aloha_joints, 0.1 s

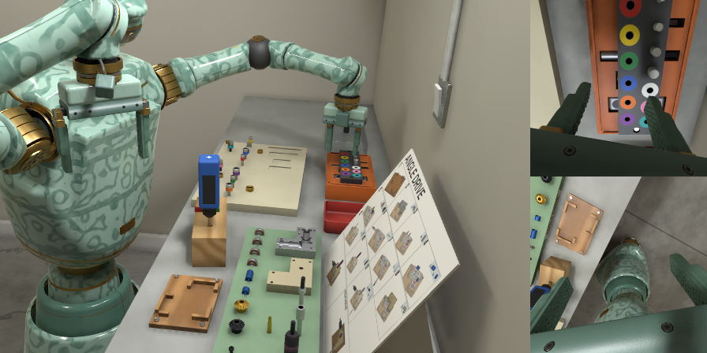R joints 154 64 -100 112 -117 151 -156, 378 -316 312, 0 0 -100, -53 -84 0, 110. L joints 129 58 -120 78 137 -103 142, 563 436 109, 1 0 -100, 100 6 1, 61. Torso joints 226. Base. Camera 904 -939 631, -35 85 -40, 92 40 4
[2.247, 1.005, -2.087, 1.366, 2.385, -1.792, 2.483, 0.56, 2.688, 1.118, -1.741, 1.959, -2.044, 2.637, -2.728, 1.00, 0.226, 0.000, 0.000, 0.000]

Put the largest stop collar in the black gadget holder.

[2.264, 1.077, -2.042, 1.580, 2.356, -1.821, 2.328, 0.27, 2.689, 1.118, -1.740, 1.959, -2.044, 2.637, -2.728, 1.00, 0.226, 0.000, 0.000, 0.000]
